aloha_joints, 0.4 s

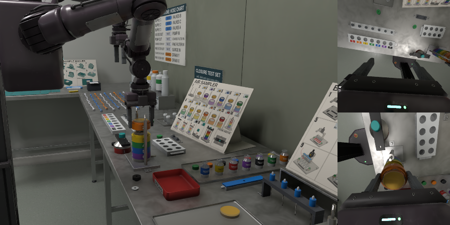R joints 111 31 -123 119 -63 6 -91, 395 -116 153, 0 0 -100, 100 -9 0, 71. L joints -22 138 34 113 -72 41 144, 435 271 366, 0 0 -100, 0 -100 0, 110. Torso joints 838. Base. Camera 22 -1150 454, 42 88 -23, 90 -43 1
[-0.383, 2.408, 0.600, 1.974, -1.260, 0.707, 2.506, 1.00, 1.941, 0.542, -2.139, 2.075, -1.096, 0.097, -1.589, 0.65, 0.838, 0.000, 0.000, 0.000]

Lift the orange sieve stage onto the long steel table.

[-0.384, 2.411, 0.600, 1.970, -1.261, 0.710, 2.503, 1.00, 2.089, 0.554, -2.031, 2.101, -1.201, 0.284, -1.492, 0.56, 0.837, 0.000, 0.000, 0.000]
